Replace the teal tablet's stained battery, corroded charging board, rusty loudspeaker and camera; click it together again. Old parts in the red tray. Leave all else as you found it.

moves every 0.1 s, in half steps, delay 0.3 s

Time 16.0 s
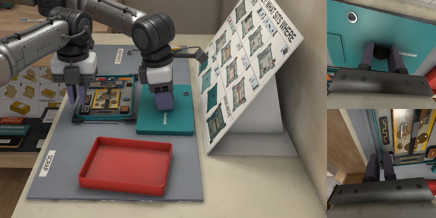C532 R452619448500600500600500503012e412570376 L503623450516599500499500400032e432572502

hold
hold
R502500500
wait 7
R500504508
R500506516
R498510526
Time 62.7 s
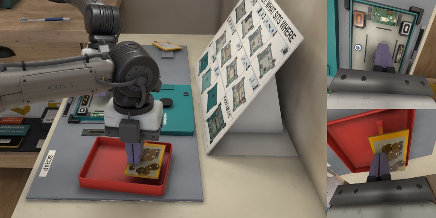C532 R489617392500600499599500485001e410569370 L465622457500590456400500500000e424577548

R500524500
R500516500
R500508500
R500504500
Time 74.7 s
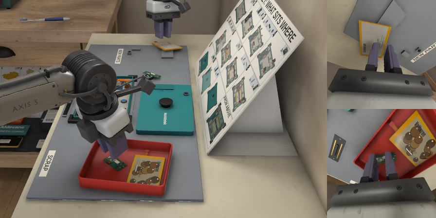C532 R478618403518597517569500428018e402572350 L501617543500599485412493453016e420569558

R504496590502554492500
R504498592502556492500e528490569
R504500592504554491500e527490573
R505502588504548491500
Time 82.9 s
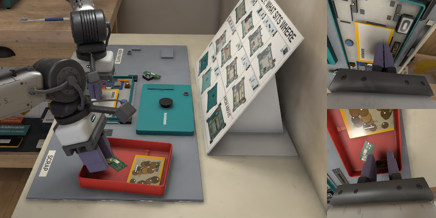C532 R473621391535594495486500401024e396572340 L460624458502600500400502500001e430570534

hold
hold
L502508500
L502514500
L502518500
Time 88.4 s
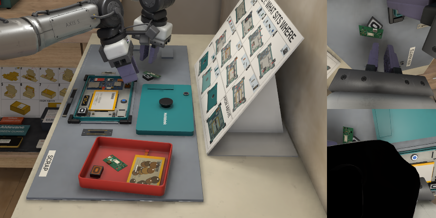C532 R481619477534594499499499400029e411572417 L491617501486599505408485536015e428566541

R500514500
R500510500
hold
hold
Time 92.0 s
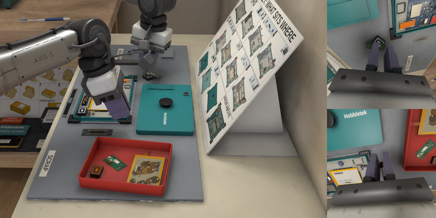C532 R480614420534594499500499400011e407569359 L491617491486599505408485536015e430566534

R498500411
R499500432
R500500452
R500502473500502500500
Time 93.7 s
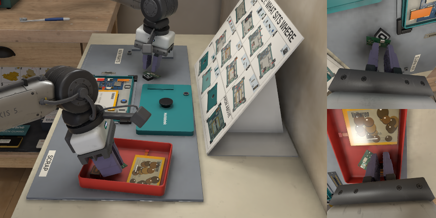C532 R478623390535594499500500400011e397574342 L493622497488599506408486536015e429569536

hold
hold
hold
L500500498500500500484
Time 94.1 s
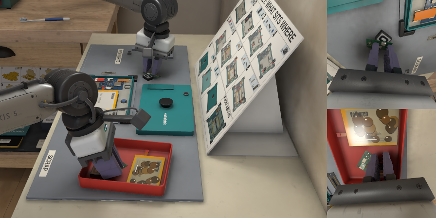C532 R478623390535594499500500400011e397575342 L493624497488599506408487536015e429570536

hold
L500500500
hold
hold
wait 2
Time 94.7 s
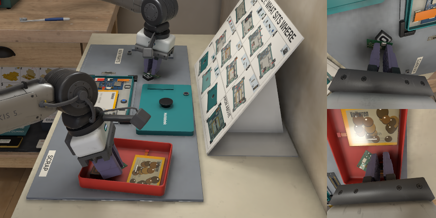C532 R478623390535594499500500400011e397574342 L493624497488599506408487536008e429570536

hold
R500500500500500500510 L500496500
R500500500500500500506 L500490500
L500484500
L500482500
L496478493
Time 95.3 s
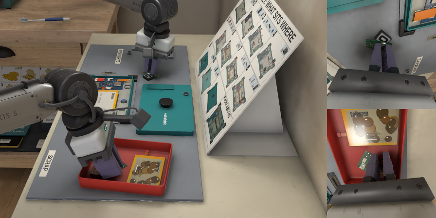C532 R478623389535594499500500400014e397574342 L493623497488599506408487536008e429569536

R500498500 L491478485500498498500
R500494500 L483482469503494497500e502480499
R500490500e502486500 L473486450507490498500e504484493
R500486500 L462492431509488496500e504488483
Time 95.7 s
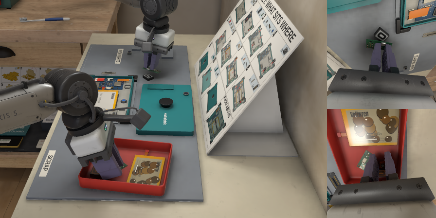C532 R478623390535594499500500400017e397574342 L493619495488599506407487535008e429567537

R500480498 L454498418510484494500
R496478501500496502500 L452502412510482492500
R491476504497490503500 L450504411511480490500
R480478505494480509500 L451502409511480490500
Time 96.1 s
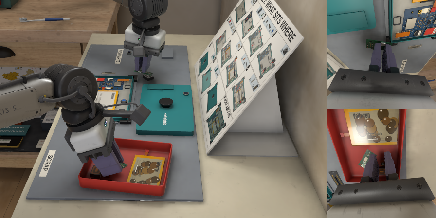C532 R478619389535594499500499400017e397572341 L484617480492599512404489524008e430564533

R469482507491470512500 L451502409510482492500
R458488510487458517500 L452504412510482492500e509494438
R448494512486448521500 L452508418510484492500e507494438
R443496515488442524500 L458510428508488494500e504500443
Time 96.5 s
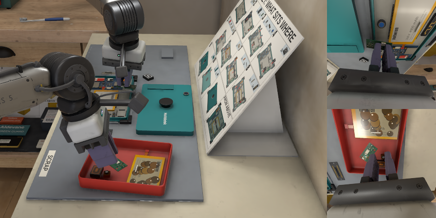C532 R474615391529596500514496401017e396569340 L474617463496598518401494511008e432565523

R443498515490440524500 L466512440505492495500e502506451
R445498513494444523500 L476512457e501504463
R451498513497450522500 L484510471500498498500e500506477
R463498509498460516500 L493506486
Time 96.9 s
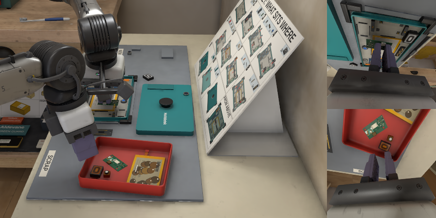C532 R461614394511599500558493419017e396566339 L465620446499597524400499501008e433564510

R473498508499470512500
R484500504500484506500
hold
hold
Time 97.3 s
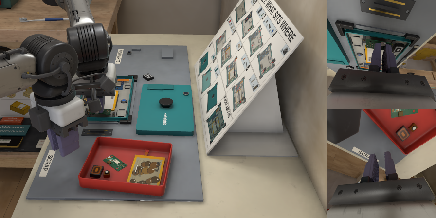C532 R454614395501600500577499436017e395566339 L463621443500597524400500501008e433565507

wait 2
L500506500
L500510500
L500512500
L500510500
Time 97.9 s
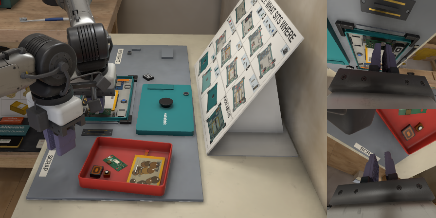C532 R454614396500600501578500438017e395566338 L463621443500597524400500501008e433565507

L500510500
L500508500
hold
hold
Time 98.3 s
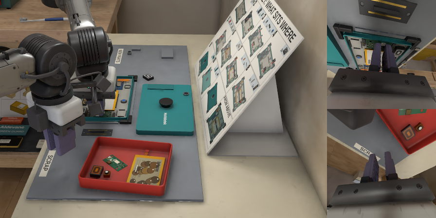C532 R454614396500600501578500437017e395566338 L463623443500597524400500501008e433567507

L500508500
L500512500
L500516500
L500518500
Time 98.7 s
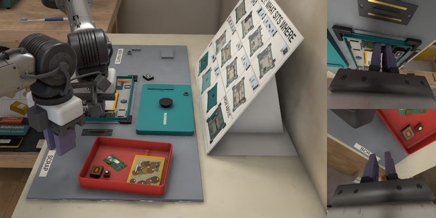C532 R454614396500600501578500437017e395566338 L463624443500597524400500501008e433567507

hold
hold
L500510500
L500502500
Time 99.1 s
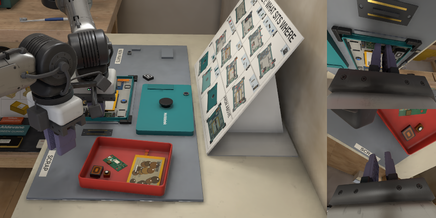C532 R454614396500600501578500437017e395566339 L463624443500597524400499501008e433567507

hold
hold
hold
L500500500500500500510
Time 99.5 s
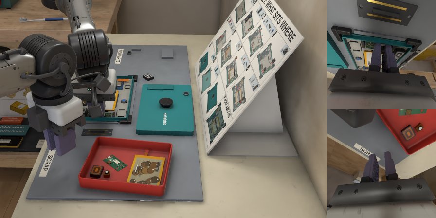C532 R454614396500600501578500437017e395566338 L463624443500597524400499501008e433567507

hold
hold
hold
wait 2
L500496500
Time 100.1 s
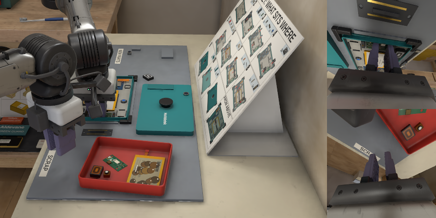C532 R454614396500600501578500437017e395566338 L463624443500597524400499501017e433567507

L500492500
L500484500
L502482500
L503480503499494496500
L508482510500484494500
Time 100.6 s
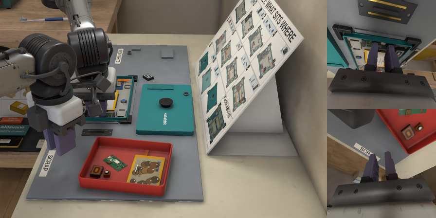C532 R454614396500600501578500437017e395566338 L463622443500597524400499501018e433567507

L512486519500472490500
L517492529500460485500e500488525
L522496536499450481500e498488534
L524498543497442479500
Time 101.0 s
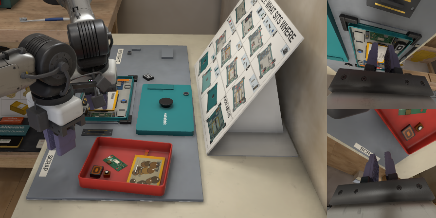C532 R454614396500600501578500437017e395566338 L465619446502597524401506486018e433565509

L526500546495438478500
L528498544495438478500
L528502544493438478500
L526500544493438478500
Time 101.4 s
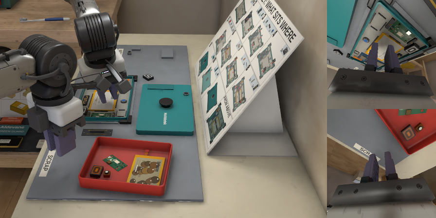C532 R454614396500600501578500437017e395566338 L471618455507597523418519446018e433563517

L526500544493438478500e496498532
L528500544491438477500e496496532
L528500546491440477500e493500537
L526500546489440477500e493504537
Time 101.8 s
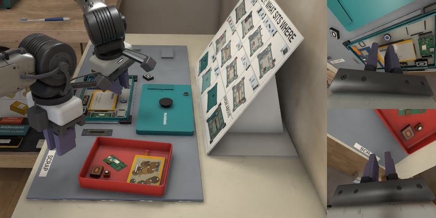C532 R454614396500600501578500437017e395566338 L476618464513597523455526415018e432564524

L526500546489438477500e494504533
L526498544487438478500e494502532
L528500544487438478500
L526500544487440478500
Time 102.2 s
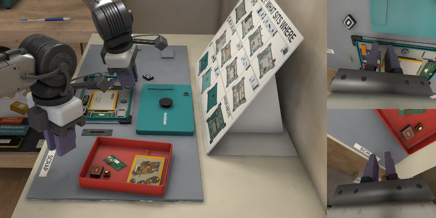C532 R454614396500600501578500437017e395566338 L481618473518596522496523403018e430564532

L526500544487444478500
L526502546486448480500
L526502544487458484500
L525502541490468489500
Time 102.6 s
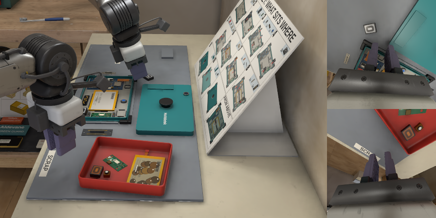C532 R454614396500600501578500437017e395566338 L487618483523595522541511409018e429566538

L520502534495482495500
L514502526499492498500
L507502514
Le500490502
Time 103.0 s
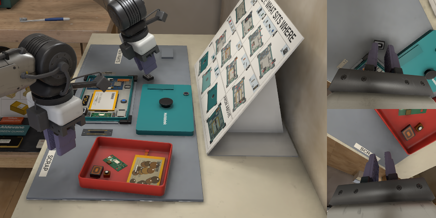C532 R454614396500600501578500437017e395566338 L492618491526594522563501422018e427567543

hold
hold
R500500500
hold
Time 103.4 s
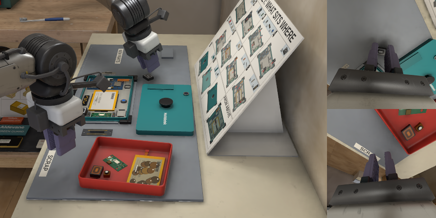C532 R454614396500600501578500437017e395566338 L493619493526594522563500423018e427566543

hold
L500500498500500500515
hold
L500500500
hold
L502508500
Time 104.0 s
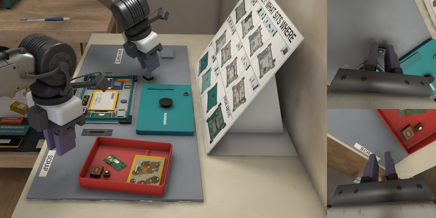C532 R454614396500600501578500437017e395566338 L493619493526594522563500422018e427566543

L502518500500502498500
L502522500
L500522500500502500500
L500516500
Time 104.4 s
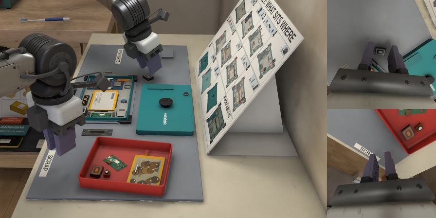C532 R454614396500600501578500437017e395566338 L494620493527594522563500422033e427567543

L500510498
hold
L500502500
hold
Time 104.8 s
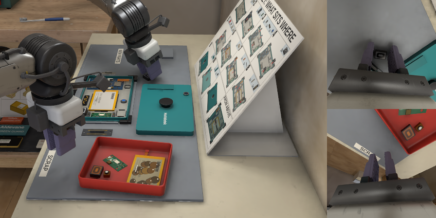C532 R454614396500600501578500437017e395566338 L494624493527594522562500422033e427569543

hold
L500500500500500500467
hold
hold
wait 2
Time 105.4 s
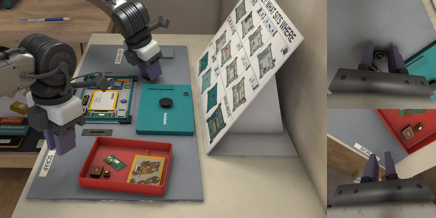C532 R454614396500600501578500437017e395566338 L494624493527594522562500422032e427569543

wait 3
L500496500
L500492500
L500486500
L500482498
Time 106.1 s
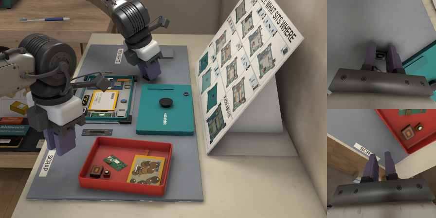C532 R454614396500600501578500437017e395566338 L494624493527594522562500422024e427569543

L500478494500502500500
L496478484500506500500
L490480467500512500500
L486486447500520502500
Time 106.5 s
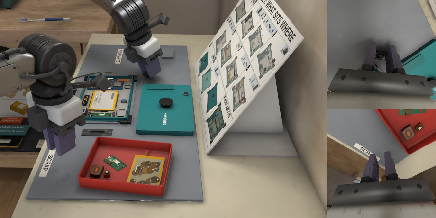C532 R454614396500600501578500437017e395566338 L494621493527594521562500422024e427568543

L479492427498532501500
Re500502500 L475496411498540501500e510494468
L473498402498546501500
L473500401500546502500
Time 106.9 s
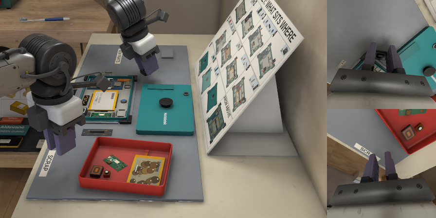C532 R454614396500600501578500437017e395566338 L491617484529594518552500415024e428567539

L473502402500544500500
L472504404499542498500
L475508418499534498500e510498453
L480510431500522498500e507498456
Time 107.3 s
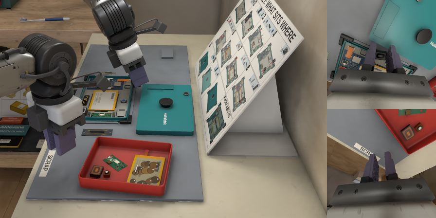C532 R454614396500600500578500437017e395566339 L485617461532594506518500402024e431567530

L487508451500512498500
L491508469
L495508486
hold
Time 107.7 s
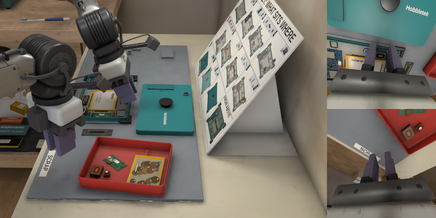C532 R454614396500600501578500437017e395567338 L481619447534594500500500400024e432567521

hold
hold
hold
L500504502
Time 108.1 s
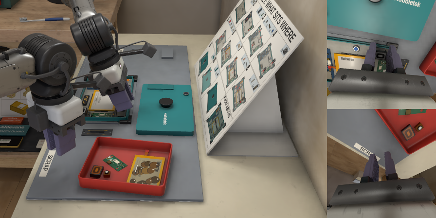C532 R454614396500600501578500437017e395567338 L480620444534594499499500400024e432568519

L500508502500500502500
L500512502
L500510500
L500508500
L500508500
